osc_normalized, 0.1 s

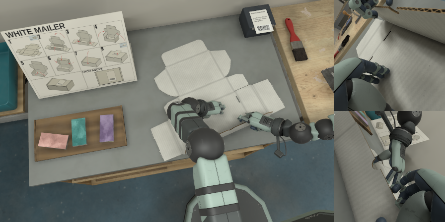R 441 -74 58, 26 24 -94, 69 63 35, 27, tips 10 12 91, 13 67 91, 5 36 61, -9 34 56. L 526 28 12, 1 -2 -100, -4 100 -2, 81, tips 11 10 103, 18 -89 104, 4 -92 104, -11 -90 102. Base. Camera 289 283 1006, 30 -9 -95, -30 -95 -1

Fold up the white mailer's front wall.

[-0.061, -0.069, -0.009, 0.055, -0.062, 0.042, 0.22, 0.000, 0.000, 0.000, 0.000, 0.000, 0.000, 0.000, 0.000, 0.000, 0.000, 0.000, 0.000, 0.000, 0.000, 0.000, 0.000, 0.000, 0.000, -0.82, 0.000, 0.000, 0.000, 0.000, 0.000, 0.000, 0.000, 0.008, 0.006, 0.000, 0.000, 0.000, 0.000, 0.000, 0.000]
